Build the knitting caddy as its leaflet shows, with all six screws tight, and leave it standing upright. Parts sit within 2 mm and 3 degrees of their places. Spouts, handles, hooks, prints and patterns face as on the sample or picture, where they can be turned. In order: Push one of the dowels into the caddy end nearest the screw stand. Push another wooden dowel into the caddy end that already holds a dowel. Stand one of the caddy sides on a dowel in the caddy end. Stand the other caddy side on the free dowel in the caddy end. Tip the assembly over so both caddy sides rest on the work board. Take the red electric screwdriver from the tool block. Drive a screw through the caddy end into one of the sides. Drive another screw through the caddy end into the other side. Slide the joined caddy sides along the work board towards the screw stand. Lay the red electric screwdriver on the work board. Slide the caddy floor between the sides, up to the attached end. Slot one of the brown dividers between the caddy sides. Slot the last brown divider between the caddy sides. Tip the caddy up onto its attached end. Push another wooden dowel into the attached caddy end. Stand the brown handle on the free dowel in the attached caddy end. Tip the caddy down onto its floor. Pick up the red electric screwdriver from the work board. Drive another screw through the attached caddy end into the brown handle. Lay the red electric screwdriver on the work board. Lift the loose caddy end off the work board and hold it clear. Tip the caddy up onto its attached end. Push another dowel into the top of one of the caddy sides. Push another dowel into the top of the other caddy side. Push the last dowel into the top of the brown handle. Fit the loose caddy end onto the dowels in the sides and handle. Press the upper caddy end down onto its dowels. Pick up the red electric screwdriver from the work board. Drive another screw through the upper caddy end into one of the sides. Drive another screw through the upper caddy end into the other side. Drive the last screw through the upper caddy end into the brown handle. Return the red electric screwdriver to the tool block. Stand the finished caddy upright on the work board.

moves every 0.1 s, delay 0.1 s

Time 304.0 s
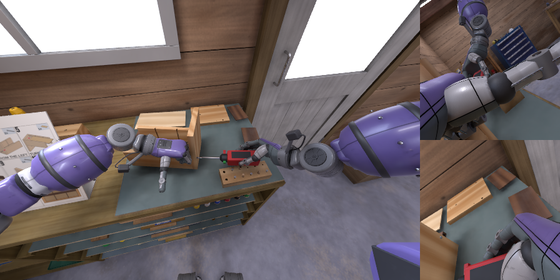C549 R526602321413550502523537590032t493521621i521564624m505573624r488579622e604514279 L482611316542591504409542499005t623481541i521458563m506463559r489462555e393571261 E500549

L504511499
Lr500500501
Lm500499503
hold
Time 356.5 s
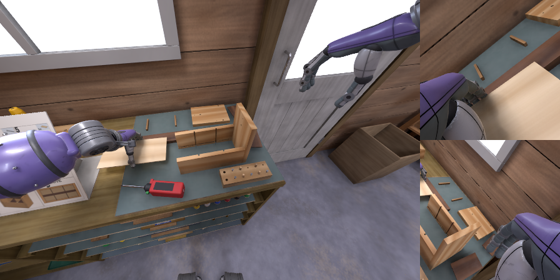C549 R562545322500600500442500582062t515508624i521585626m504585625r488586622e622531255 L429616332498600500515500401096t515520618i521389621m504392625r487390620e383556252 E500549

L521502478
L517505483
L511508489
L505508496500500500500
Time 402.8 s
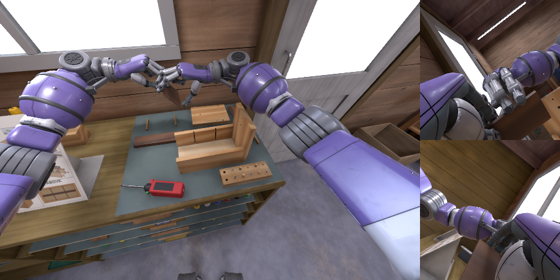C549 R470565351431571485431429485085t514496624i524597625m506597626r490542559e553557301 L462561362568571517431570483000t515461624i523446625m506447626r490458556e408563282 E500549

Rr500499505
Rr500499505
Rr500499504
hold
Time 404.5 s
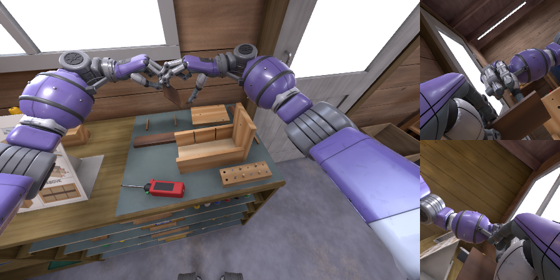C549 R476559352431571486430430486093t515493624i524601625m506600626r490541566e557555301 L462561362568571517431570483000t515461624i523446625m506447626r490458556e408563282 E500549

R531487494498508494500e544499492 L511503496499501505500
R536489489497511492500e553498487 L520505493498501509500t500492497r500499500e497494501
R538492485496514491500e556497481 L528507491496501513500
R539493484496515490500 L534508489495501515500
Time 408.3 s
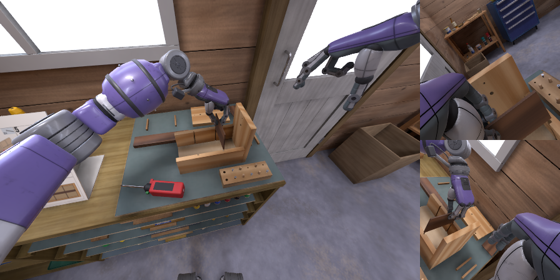C549 R562545322500600500442500582093t515493624i524601625m506600626r490541566e622530254 L508587345510599495402509485000t515461624i523446625m506447626r490457556e428556296 E500549

hold
L499501500
L500501500
L501501500
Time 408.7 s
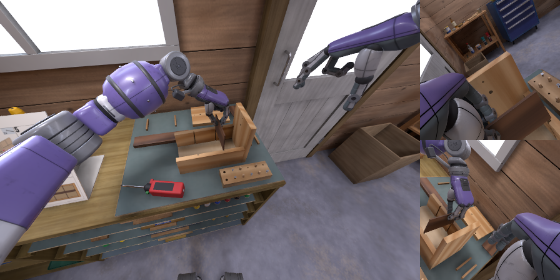C549 R562545322500600500442500582093t515493624i524601625m506600626r490541566e622530254 L508588345510599495402509485000t515461624i523446625m506447626r490457556e427557296 E500549

L501501501
L500502501
Lt500493498m500505497
hold
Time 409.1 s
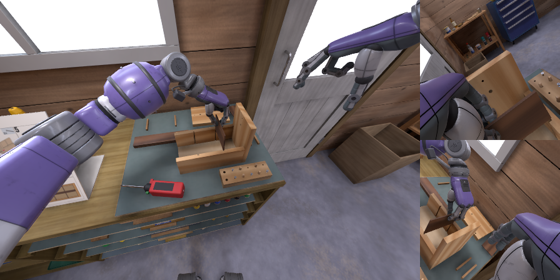C549 R562545322500600500442500582093t515493624i524601625m506600626r490541566e622530254 L508588345510599495402509485000t515461624i523446625m506447626r490457556e428557296 E500549

hold
L499500500
L499501501
L499502501
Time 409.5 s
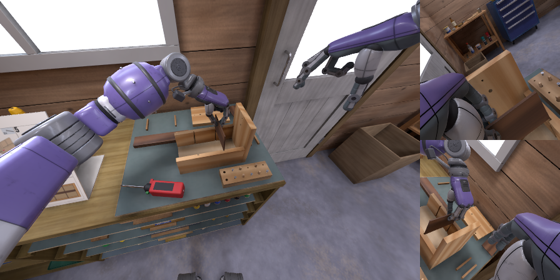C549 R562545322500600500442500582093t515493624i524601625m506600626r490541566e622530254 L507589345510599495402509485000t515462624i523446625m507448625r490457556e428557296 E500549

L500503500
L500502500500501499500
L500501500
L500501500500500500500
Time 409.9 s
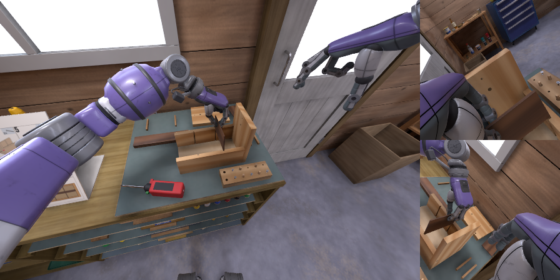C549 R562545322500600500442500582093t515493624i524601625m506600626r490541566e622530254 L507589346511599495402510485000t515462624i523446625m507448625r490457556e428558296 E500549

L501501500500498500500
L501502500500499500500
L500503500
L500503500
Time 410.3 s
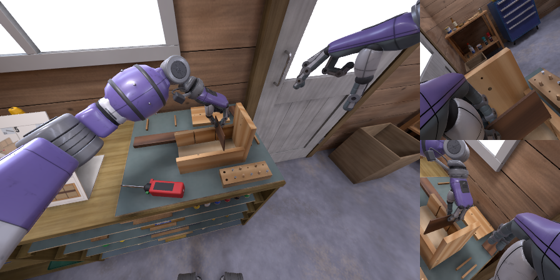C549 R562545322500600500442500582093t515493624i524601625m506600626r490541566e622530254 L508590346511599495402510484000t515462624i523446625m507447625r490457556e428558296 E500549

hold
hold
hold
L500498499502501501500
L500496499504501502500
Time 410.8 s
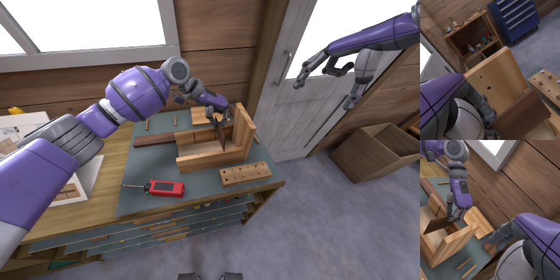C549 R562545322500600500442500582093t515493624i524601625m506600626r490541566e622530254 L508591346511599495402510484000t515462624i523446625m507447625r490457556e428558296 E500549

L501495499505501503500
L501496499504501503500
hold
L500499500501500500500
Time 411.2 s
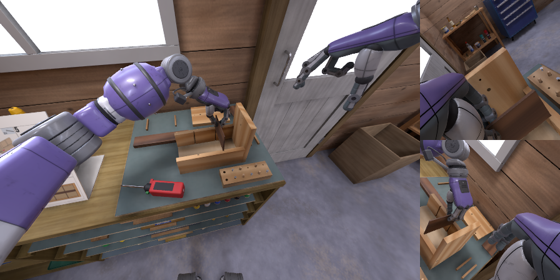C549 R562545322500600500442500582093t515493624i524601625m506600626r490541566e622530254 L508589345507600501401507487000t515462624i523446625m507447625r490457556e427557296 E500549

hold
hold
L500500501498500501500
L500501502497499501500
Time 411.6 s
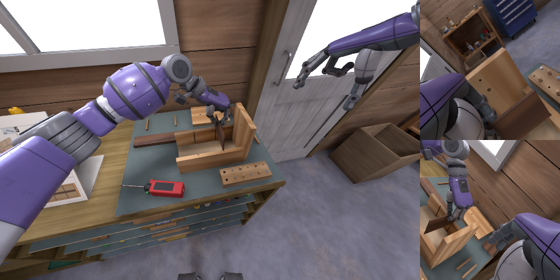C549 R562545322500600500442500582093t515493624i524601625m506600626r490541566e622530254 L508589345507600501401507486000t515462624i523446625m507447625r490457556e427557296 E500549

L500502502
L500503501499500500500
L500502500
L500501500500501500500
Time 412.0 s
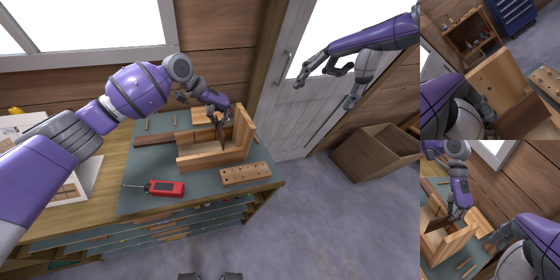C549 R562545322500600500442500582093t515493624i524601625m506600626r490541566e622530254 L508589346506600498401506486000t515462624i523446625m507447625r490457556e428557296 E500549

L500501500500500500500
L500501500500498500500
L500502500500499500500
L499503500
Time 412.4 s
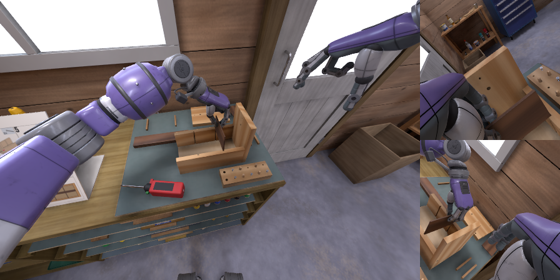C549 R562545322500600500442500582093t515493624i524601625m506600626r490541566e622530254 L508590346506600498401506485000t515462624i523446625m507447625r490457556e428557296 E500549

hold
hold
hold
L500501500501500501500
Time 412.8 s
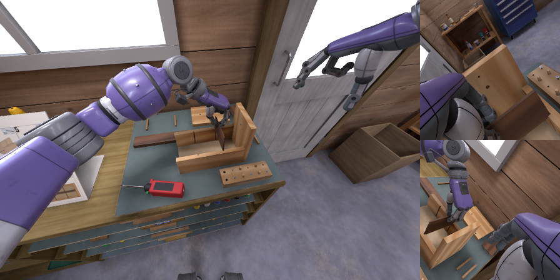C549 R562545322500600500442500582093t515493624i524601625m506600626r490541566e622530254 L508591346506600498401506485000t515462624i523446625m507447625r490457556e428557296 E500549

L501502499502500501500
L501503498503500501500
L501505498503501501500
L501508498503500501500
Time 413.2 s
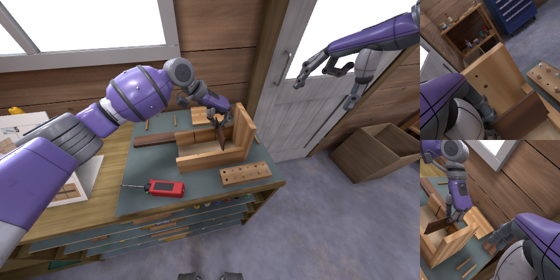C549 R562545322500600500442500582093t515493624i524601625m506600626r490541566e622530254 L508592345505600502401505486000t515462624i523446625m507447625r490457556e427558296 E500549

L501510498
L500512499501500500500
L500513500
L500514500
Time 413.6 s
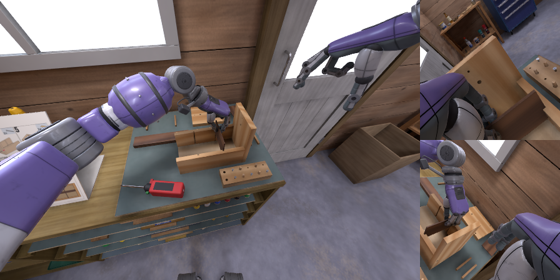C549 R562545322500600500442500582093t515493624i524601625m506600626r490541566e622530254 L508597345504600504401505486000t515462624i523446625m507447625r490457556e427560295 E500549

L500514500e500503499
Re501498498 L500513500
L500512500
L500513500
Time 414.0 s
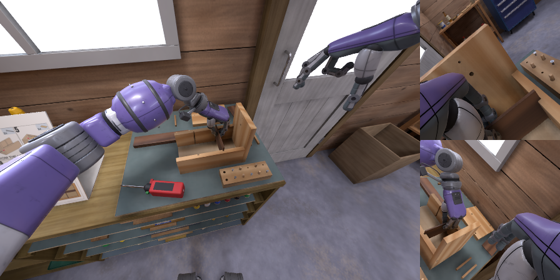C549 R562545322500600500442500582093t515493624i524601625m506600626r490541566e622529254 L508603345504600504401505486000t515462624i523446625m507447625r490457556e427562294 E500549

L500512500
L500509500
L500506500
hold
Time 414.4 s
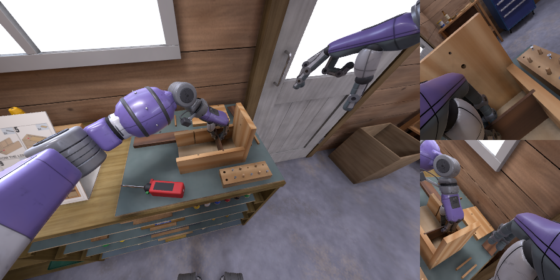C549 R562545322500600500442500582093t515493624i524601625m506600626r490541566e622529254 L508607345504600504401505486000t515462624i523446625m507447625r490457556e427564293 E500549

hold
hold
Lt500496499i500502499m499502499
Lt500499500i500501500m500501500
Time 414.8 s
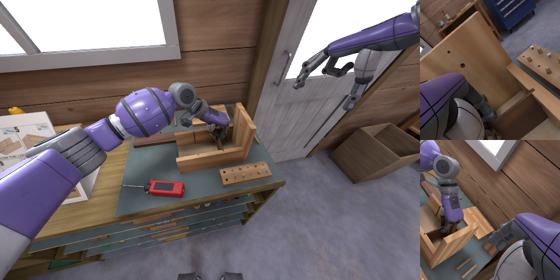C549 R562545322500600500442500582093t515493624i524601625m506600626r490541566e622529254 L508607345504600504401505486000t515462624i523446625m507447625r490457556e428564293 E500549

Lt500501500i500499500m500499500
Lt500502500i500498500m500498500
Lt500502500i500497500m500497500
Lt500503500i500497500m500497500
